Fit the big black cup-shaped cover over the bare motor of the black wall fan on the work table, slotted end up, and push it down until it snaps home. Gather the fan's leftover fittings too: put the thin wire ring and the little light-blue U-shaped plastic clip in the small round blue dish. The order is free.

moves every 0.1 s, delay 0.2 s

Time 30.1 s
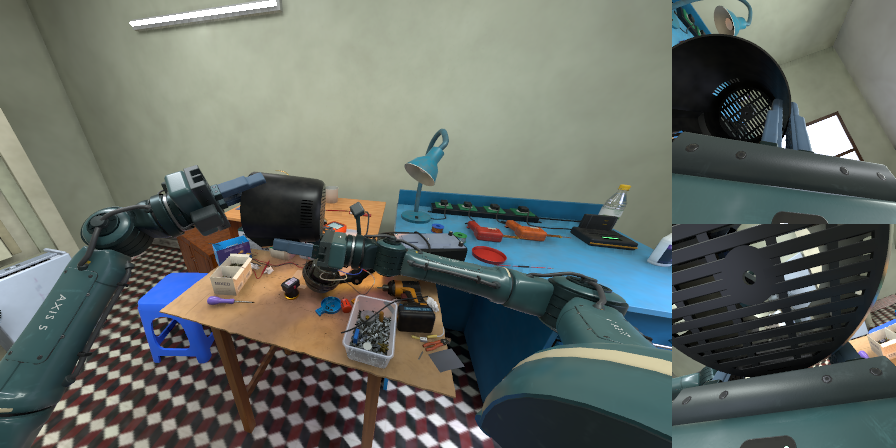C525 R472555351402485510506526596075e596569316 L468525348585476546505416447006e412584264

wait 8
R499498500
hold
hold
hold
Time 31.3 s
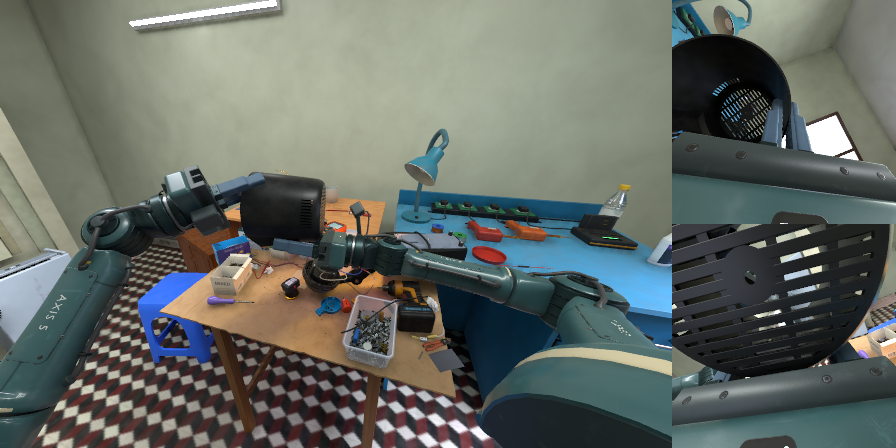C525 R472555351402485510506526596075e596569316 L468525348585476546505416447006e412584264

L500501500500500500539
hold
hold
hold
hold
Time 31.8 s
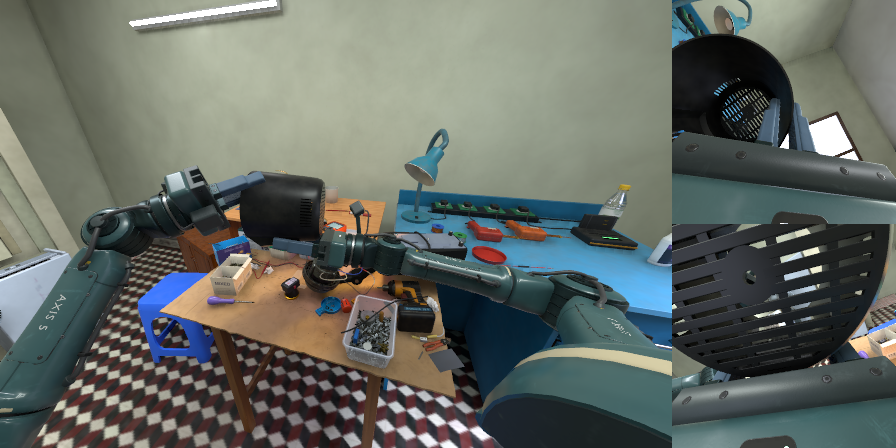C525 R472554351402485510506526596075e596569316 L468525348585476546505416447021e412584264

hold
hold
hold
hold
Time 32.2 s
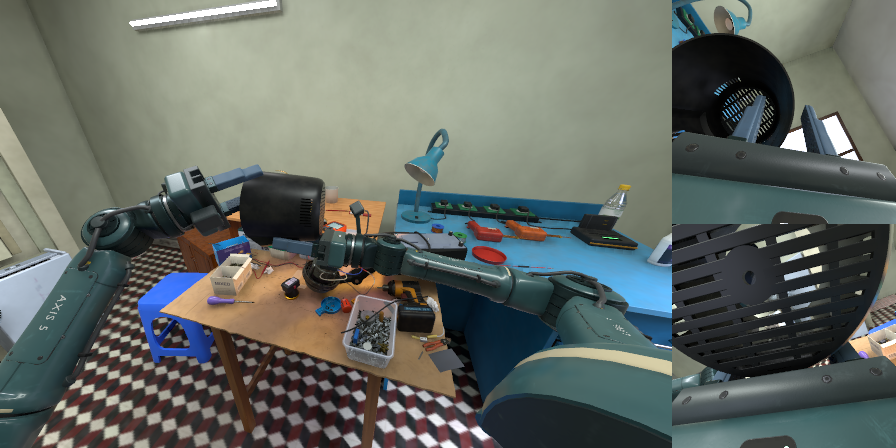C525 R472555351402485510506526596075e596569316 L468525348585476546505416447045e412584264

hold
L498501499
L493502496
R502501502500500499500 L484505492
R505503505500500496500 L475508487
R510505512501500492500 L473515489499499502540
R517509520501499487500 L478524497497498505540
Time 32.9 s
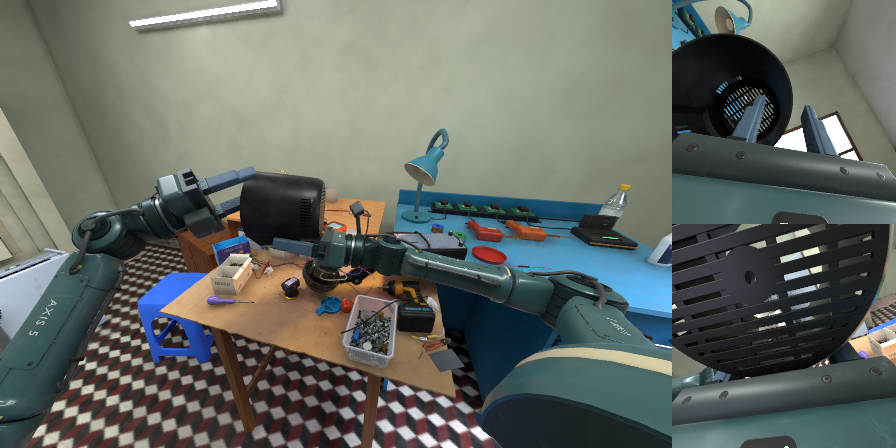C525 R472555351401486510506527596075e596567316 L464527346585476547505416447045e408586260

R522511526501499483500 L487534508494496508540
R525512529501500481500 L496544520492495512540
R525513529501500480500 L501548527491493514540
R525513530501500480500 L503550529490493514534
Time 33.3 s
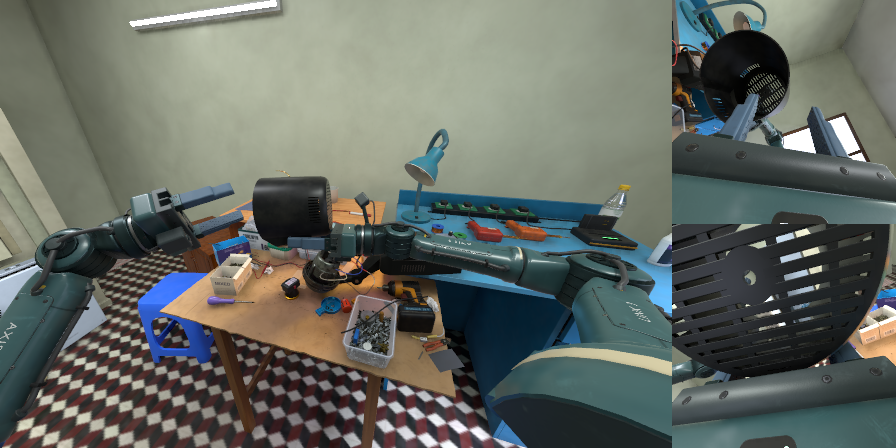C525 R481560362401511509511523597075e600554316 L456541348584489553518413454076e404587256

R526513530501500481500 L503551529490493514500
R526514530501500481500 L503551529490492515500e507493510
R525514530500500480500 L503549528491492515500e509493511
R525513530500500480500 L503547526491493513500
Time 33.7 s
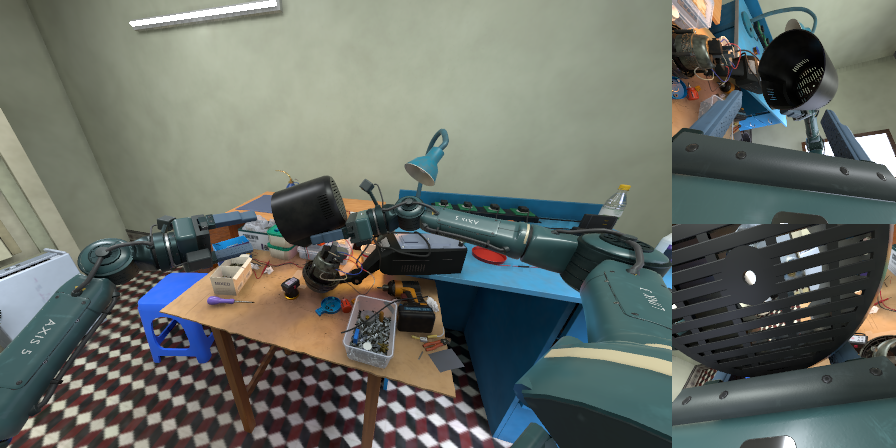C525 R493566374408539509517518597075e598549318 L457563361578515561541414470110e405584259

R526513531500499480500 L502540521492494511500
R526513531500499481500e480488514 L501527515494496508500
R526514531500500481500 L501515508497498505500
R526513532500500480500 L500505503
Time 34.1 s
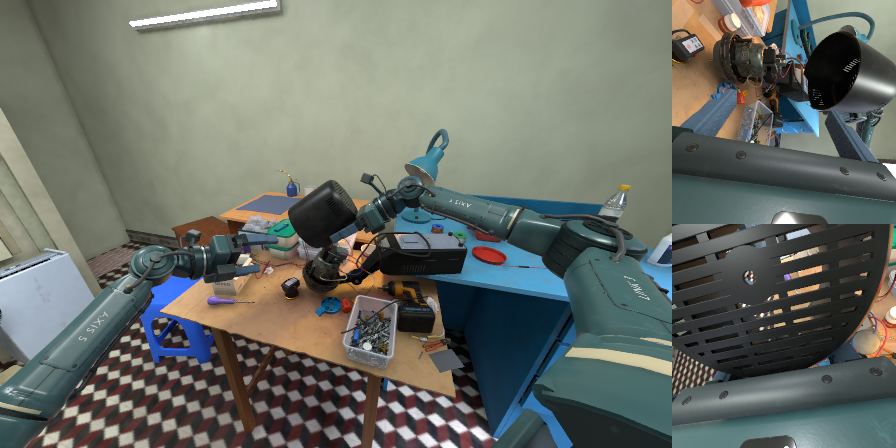C525 R503571386421561508520514597075e591545323 L458579370569533564555419482110e409581263

R527514532500499480500
R526513532500499481500
R523511528500500483500
R518507521501500487500
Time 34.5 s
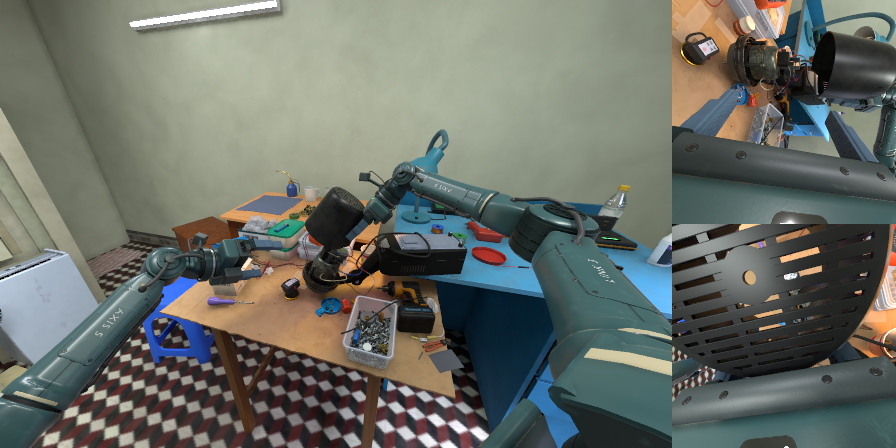C525 R514577399442581506522508597075e578542330 L458582371567536565558420484110e410581264

R511504513501500492500
R505502506500500496500
hold
hold
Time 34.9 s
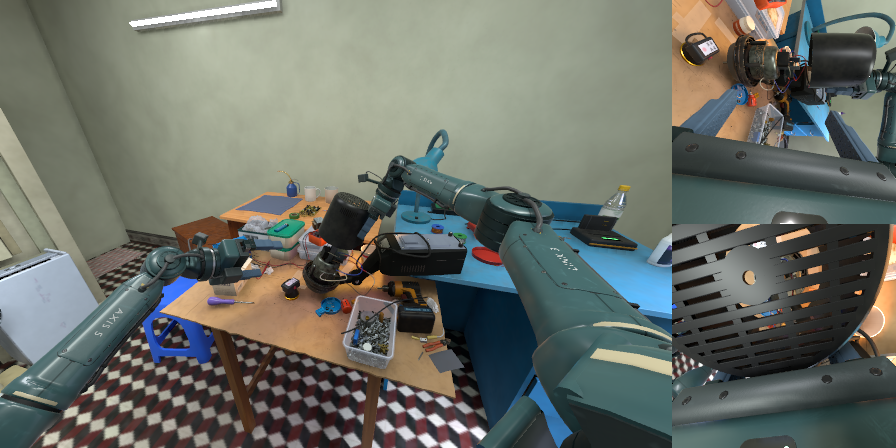C525 R521580407457590506524505597075e569540333 L458581371567536565558420484110e409581264

hold
R499504498501500501500
R497509497502500501500
R494516497502500501500
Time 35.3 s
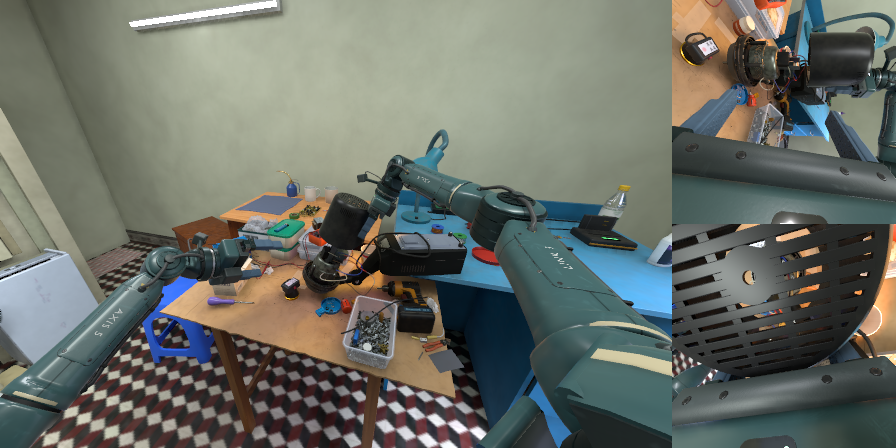C525 R521581407457590506523504597075e570540333 L458581371567536565558420484110e409581264

R491522498502500501500
R490527499
R490529500
R489529500 L500500500
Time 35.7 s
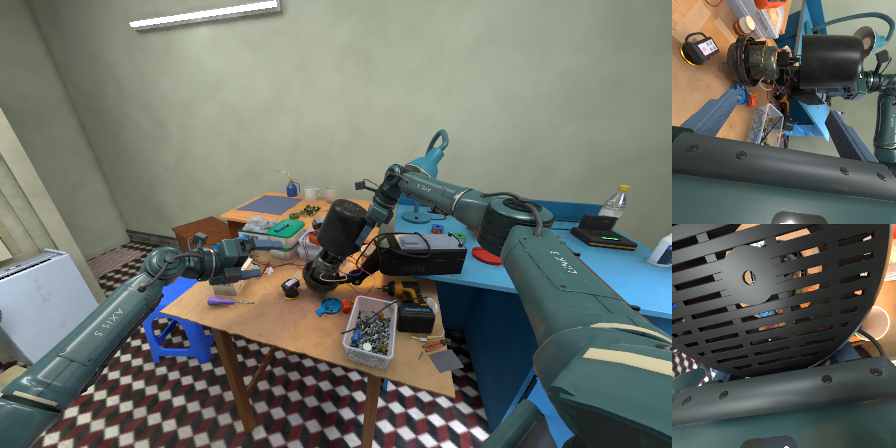C525 R518588406456589509523502597075e572544332 L458581371567536565558420484110e409581264

R489528501
R490526501
R491525501
R491523501
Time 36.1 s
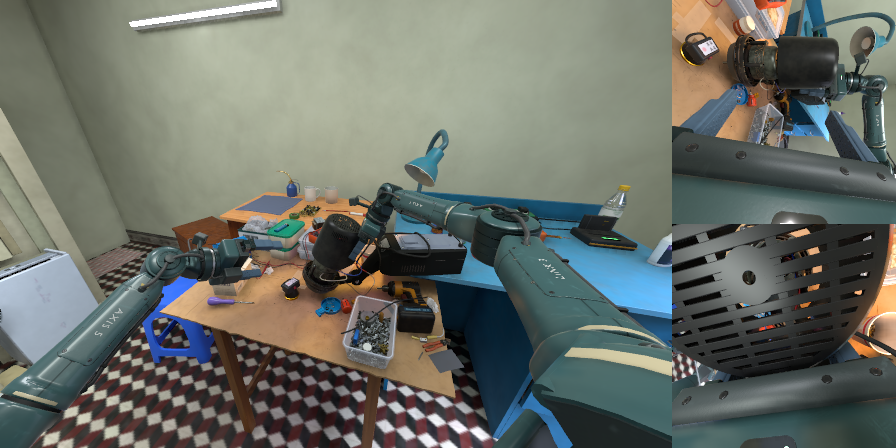C525 R513601406456589509523502597075e569549333 L458581371567536565558420484110e409581264

R491521501500500499500
R492519501
R492518501500500499500
R493517501500500498500
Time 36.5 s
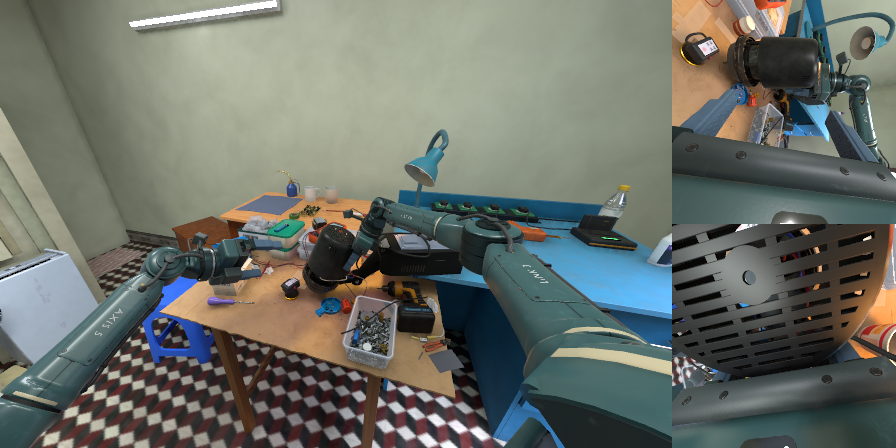C525 R510610407457590509524502597075e565553334 L458581371567536565558420484110e409581264

R493516501
R495513501499500498500
R496509499
hold
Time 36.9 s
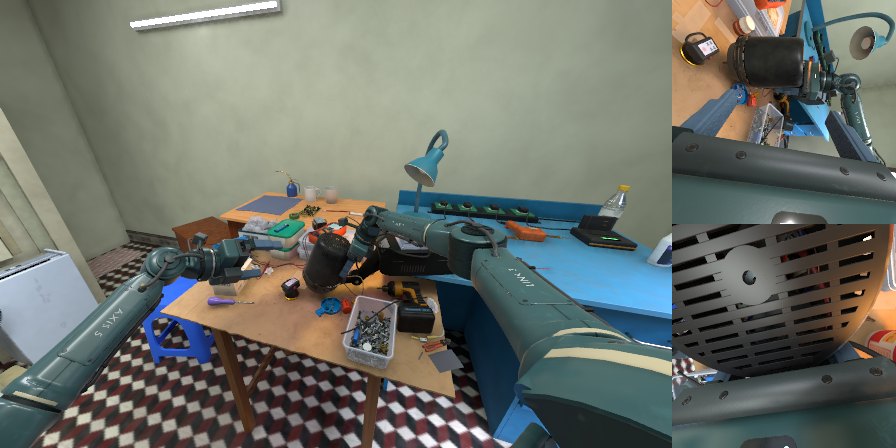C525 R507616408458590509524502597075e561556335 L458581371567536565558420484110e409581264

R497506499
R498503498
R500499498
R501497498e502493499
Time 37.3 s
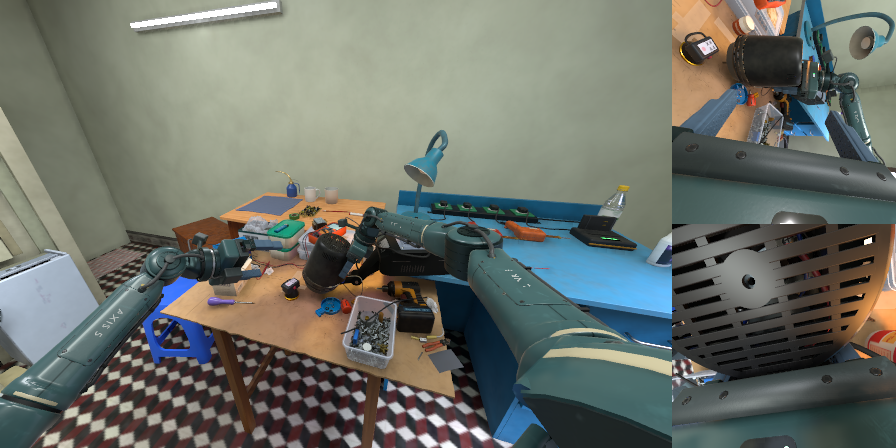C525 R507616408458590509524502597075e561555335 L458581371567536565558420484110e409581264

R501495499
hold
hold
hold
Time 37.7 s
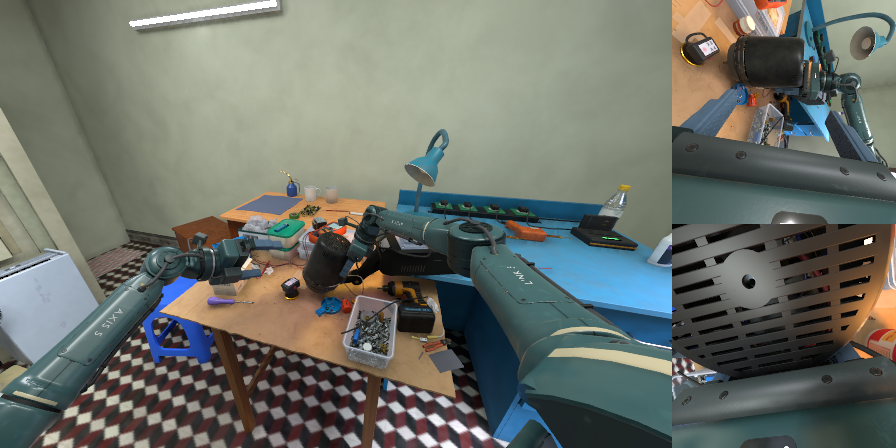C525 R508615407459591508524503597075e561553335 L458581371567536565558420484110e409581264

R499500501503500499500
R499502501504500499500
R499503500503500499500
R499504500501500499500
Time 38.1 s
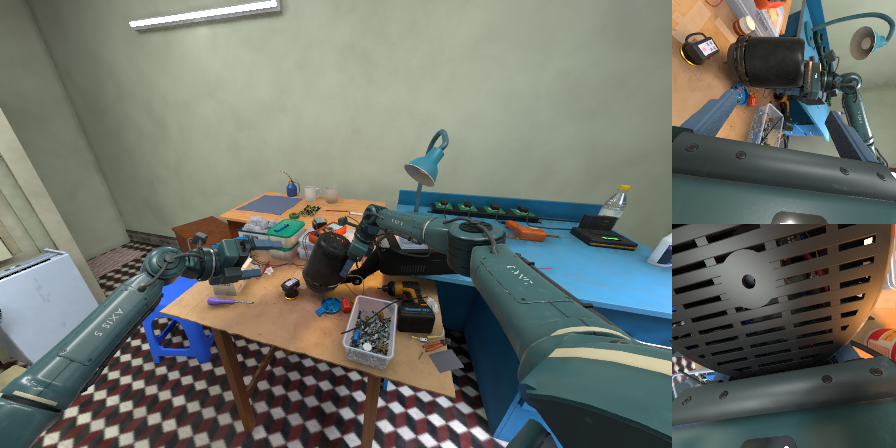C525 R508615407460591510524500597075e563553335 L458581371567536565558420484110e409581264

hold
hold
R500504501500500499500
R499505501500500498500
